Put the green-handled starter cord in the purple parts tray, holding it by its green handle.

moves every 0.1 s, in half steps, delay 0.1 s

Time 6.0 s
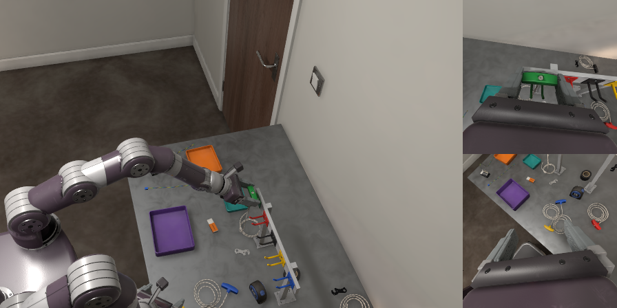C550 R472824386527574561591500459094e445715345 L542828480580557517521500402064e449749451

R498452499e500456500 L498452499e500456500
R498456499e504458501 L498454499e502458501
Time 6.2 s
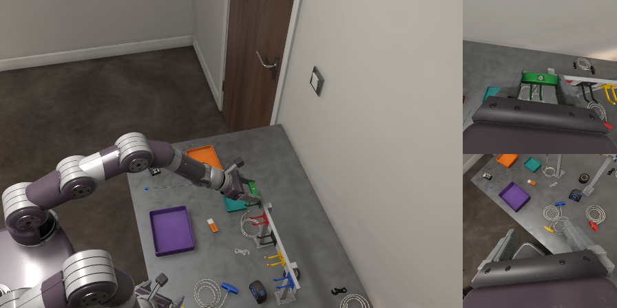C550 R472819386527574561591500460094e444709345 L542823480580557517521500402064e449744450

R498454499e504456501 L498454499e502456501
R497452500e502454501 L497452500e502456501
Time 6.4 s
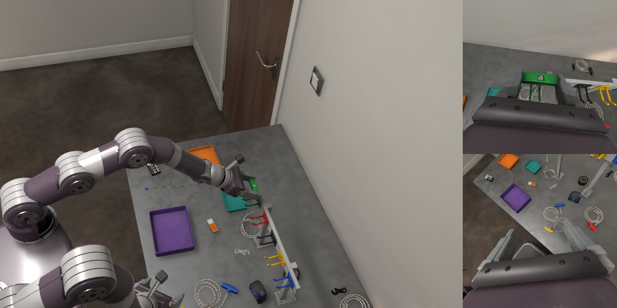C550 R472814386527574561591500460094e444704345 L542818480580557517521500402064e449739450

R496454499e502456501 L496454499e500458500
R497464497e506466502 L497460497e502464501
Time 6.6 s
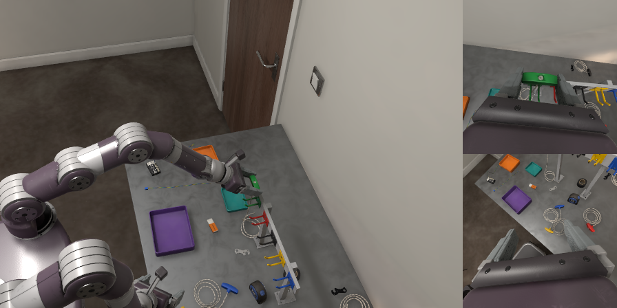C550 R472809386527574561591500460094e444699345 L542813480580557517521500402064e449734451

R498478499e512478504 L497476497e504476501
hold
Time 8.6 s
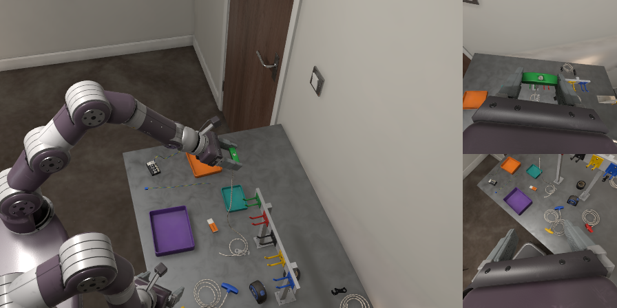C550 R472805386527574561591500460094e446694346 L520770474581556515518500402064e428693444

L468392497500502497500
L470392499501502496500
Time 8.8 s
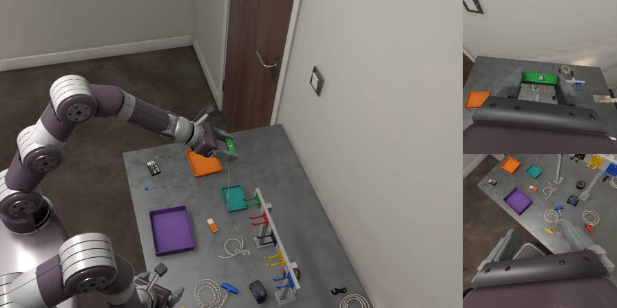C550 R472805386527574561591500460094e446694346 L517760474582555514517500402064e421687442

L470392499501502496500
L468392497501502496500
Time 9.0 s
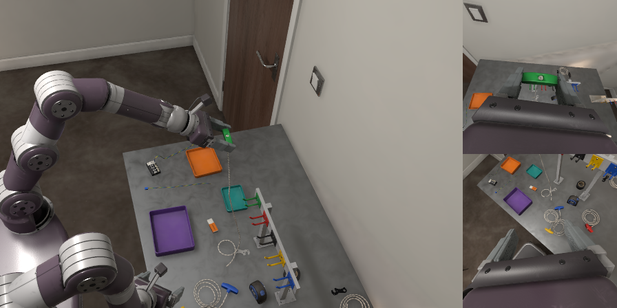C550 R472805386527574561591500460094e446694346 L514749474583554514516500401064e415683439

L471390497501502496500
L473390498
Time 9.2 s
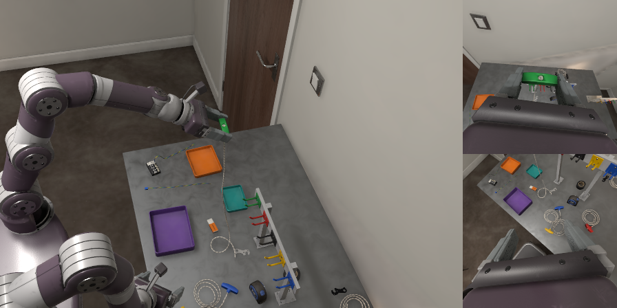C550 R472805386527574561591500460094e446694346 L511738473584553513516500401064e408679437

L476394498500502497500
L478400498501502496500
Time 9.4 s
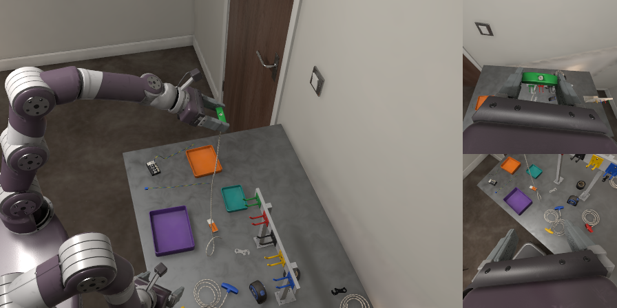C550 R472805386527574561591500460094e446694346 L508727473584552513515500401064e403677434

L483408499
L486416499500500497500
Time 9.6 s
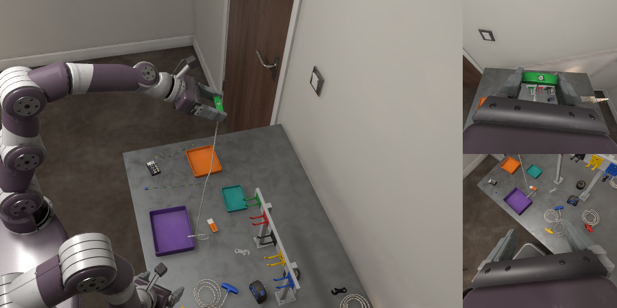C550 R472805386527574561591500460094e446694346 L506717473585551512514500401064e399675433

L490420497501500496500
L491420498501502496500
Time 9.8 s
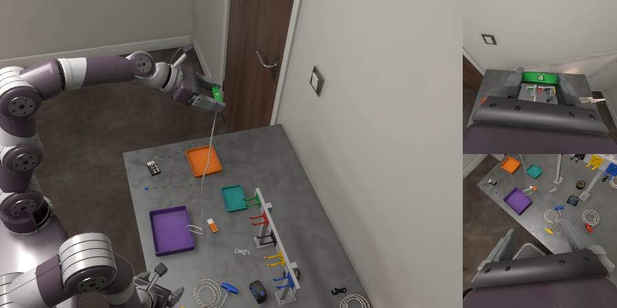C550 R472805386527574561591500460094e446694346 L505709473585550513515500401064e396675432

L493420496501502496500
L494420498
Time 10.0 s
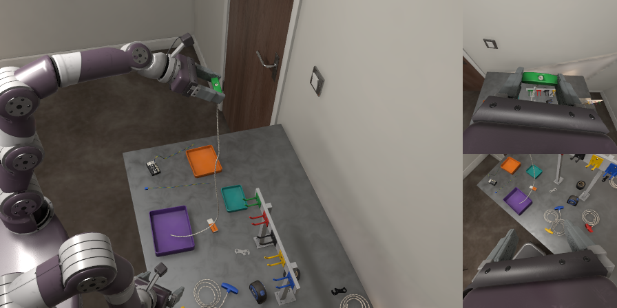C550 R472805386527574561591500460094e446694346 L504701473586549512514500401064e395674431

L491420498501500496500
L486422499501500496500
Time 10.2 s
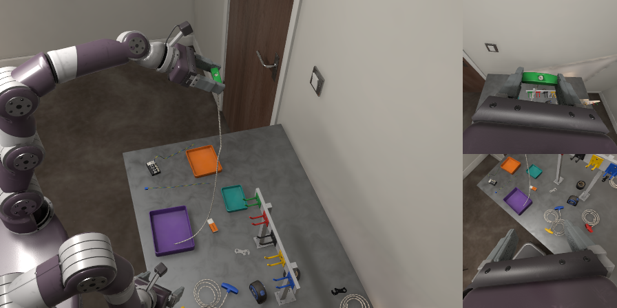C550 R472805386527574561591500460094e446694346 L504692473587549512514500401064e395674431

L477424499499498494500
L469428500499498494500
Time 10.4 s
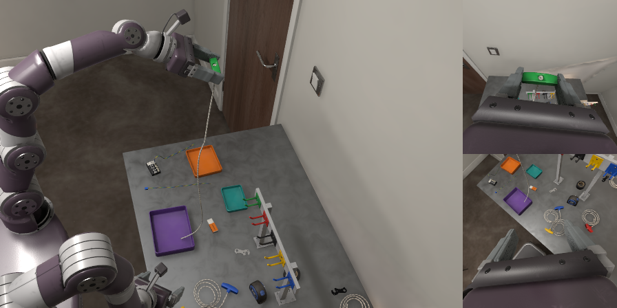C550 R472805386527574561591500460094e446694346 L502684473587547513514500401064e395674431

L459442500501496496500
L450460501503496497500
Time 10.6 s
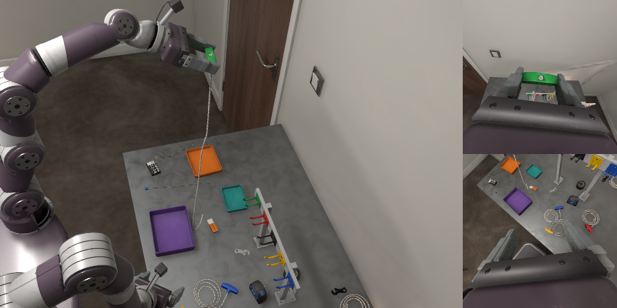C550 R472805386527574561591500460094e446694346 L499678473588545513515500401064e394674431

L443480503501494498500
L441492503500494497500
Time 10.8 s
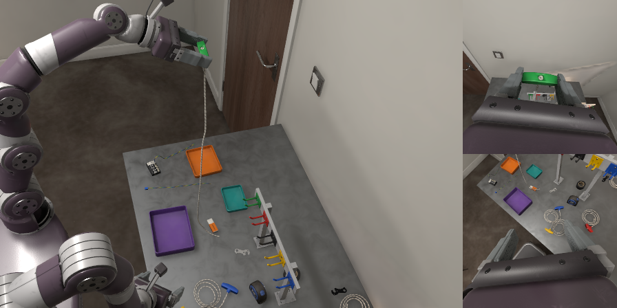C550 R472805386527574561591500460094e446694346 L494674473588544515517501401064e390673429

L438496503500492497500
L437498505500492500500
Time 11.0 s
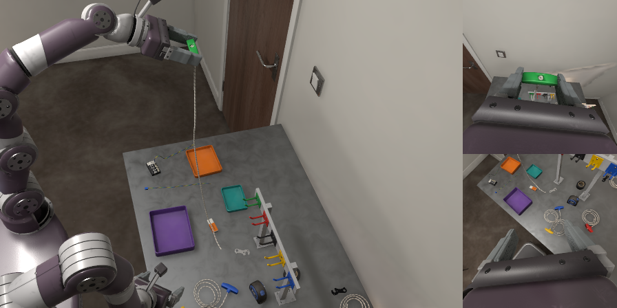C550 R472805386527574561591500460094e446694346 L488674474589543517519500402064e386673427

L438498503502492501500
L438498503502494501500
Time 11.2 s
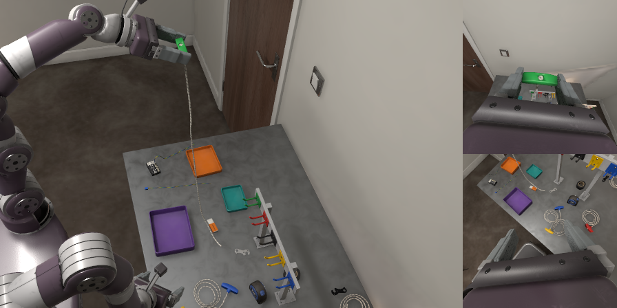C550 R472805386527574561591500460094e446694346 L481674474588543520522500402064e381672423

L438498503500494500500
L437500505500492500500
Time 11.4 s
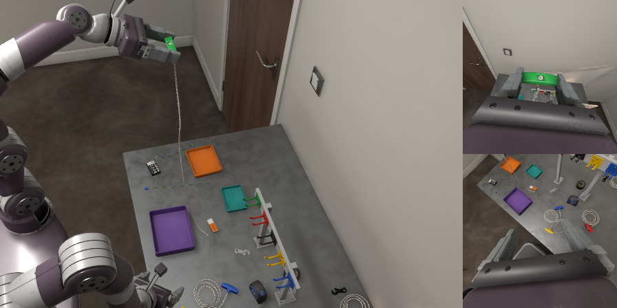C550 R472805386527574561591500460094e446694346 L475674475588542522524500403064e377672420

L438500503501492498500
L441498503501492498500
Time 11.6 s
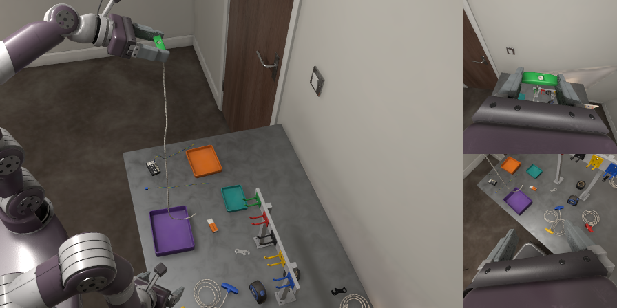C550 R471805386527574561591500460094e446694346 L468674475588542524527500404064e373672417

R498498499 L445498504500494500500
L451500504500494500500
